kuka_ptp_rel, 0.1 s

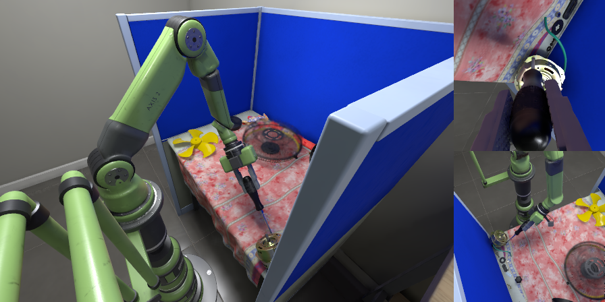R joints -5 40 125 -87 54 -167, 334 -132 142, 3 -69 -72, 69 -51 51, 31. Camera 47 -410 646, 42 63 -65, 83 -56 0

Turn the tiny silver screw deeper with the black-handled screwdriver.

GRIP(0.0)
